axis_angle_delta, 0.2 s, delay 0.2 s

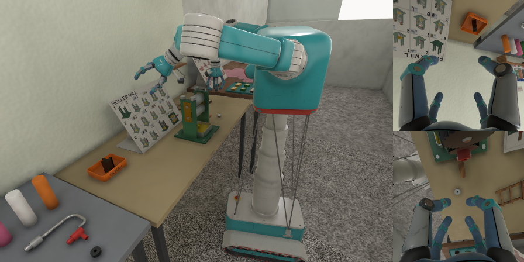R 339 -221 204, 1 0 -100, 33 -94 0, 40, tips 0 -27 123, 27 0 123, 0 27 123, -27 0 123. L 545 237 382, 77 10 -63, -53 66 -54, 96, tips 0 55 123, 55 0 123, 0 -55 123, -55 0 123. Base. Camera 152 1015 619, 22 -84 -49, -97 -22 -6

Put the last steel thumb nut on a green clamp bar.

right position: -0.9 -1.1 -5.3; rotation: 0.01 0.00 1.00 16.4; gripper: 4.0; thumb: 0.0 0.1 0.0; index: -0.1 0.0 0.0; middle: 0.0 -0.1 0.0; ring: 0.1 0.0 0.0
left position: 0.0 0.0 0.0; gripper: 9.7; thumb: 0.0 0.1 0.0; index: 0.0 0.0 0.0; ring: -0.1 0.0 0.0
base: 0.0 0.0 0.0
